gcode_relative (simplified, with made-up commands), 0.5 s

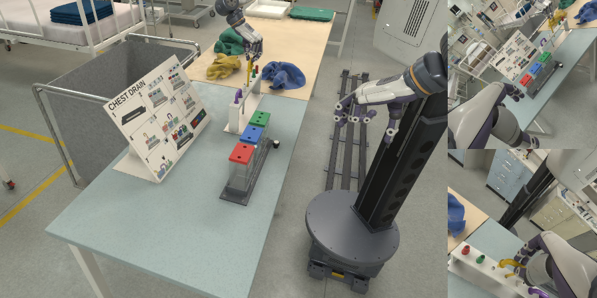R 464 -359 238, 0 0 -100, -80 60 -1, 6, tips 15 34 125, 25 55 126, 6 56 125, -10 40 61, -20 37 57. L 472 326 358, 0 0 -100, -56 83 0, 81, tips 15 2 125, 24 -95 125, 6 -95 126, -10 -40 66, -21 -38 59. Camera 902 742 724, -22 -74 -63, -96 28 0

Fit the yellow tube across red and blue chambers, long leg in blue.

T1 G91 G1 X-1.5 Y10.3 Z71.6 A0.1 B0.2 C-4.0 S0.0
T2 G91 G1 X0.0 Y0.0 Z0.0 A0.0 B0.0 C0.0 S81.2
